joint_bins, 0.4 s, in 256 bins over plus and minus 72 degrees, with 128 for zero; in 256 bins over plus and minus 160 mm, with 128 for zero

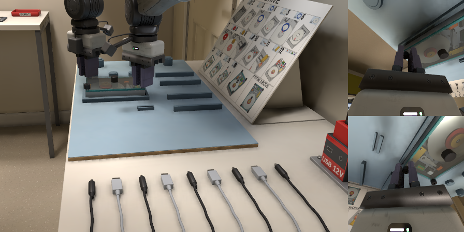R joints 23 6 -121 85 18 -68 -120, 59 22 58, 0 0 -100, -82 57 0, 14. L joints -56 -4 -20 91 -29 -41 87, -94 85 58, 0 0 -100, 83 -56 0, 15. Torso joints 671. Base. Camera 144 -859 347, 0 92 -40, 100 2 3

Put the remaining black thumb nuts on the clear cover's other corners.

110 135 155 128 114 123 187 0 140 148 100 128 128 114 82 0 128 128 128 128
